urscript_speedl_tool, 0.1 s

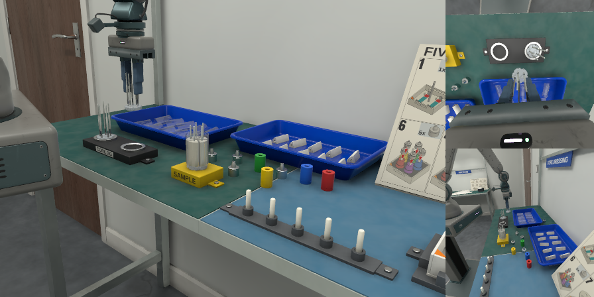R -212 159 926, -1 100 1, -80 -2 60, 26. Base. Camera 304, 1 31 95, 100 -2 0

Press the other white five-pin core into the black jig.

speedl(in_tool([0.137, -0.147, 0.117, 0.02, -0.02, 0.16]), a=5)
rq_move(255)
set_base([0.000, 0.000, 0.00])
